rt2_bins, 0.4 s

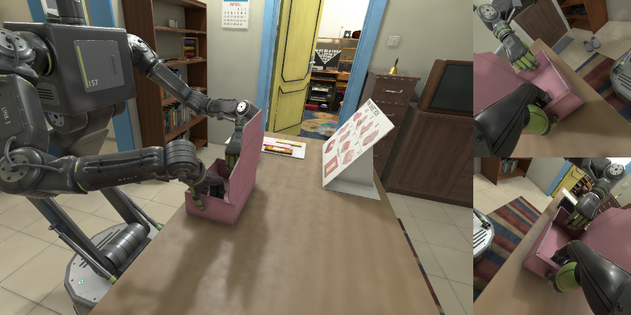R 502 -138 817, 6 0 -100, 5 100 0, 5, tips 15 36 124, 21 56 125, 4 57 125, -13 57 121, -28 57 110. L 514 87 815, 6 0 -100, 5 100 0, 5, tips 15 -38 123, 21 -58 124, 4 -58 125, -12 -57 121, -28 -56 109. Base. Camera 735 -618 1240, -26 85 -45, 95 31 5

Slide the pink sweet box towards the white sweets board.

0 128 129 128 128 128 129 255 128 124 130 128 130 129 128 129 129 128 128 128 129 128 128 128 128 127 128 128 127 255 127 130 129 128 128 128 128 127 128 128 127 128 129 127 128 128 128 128
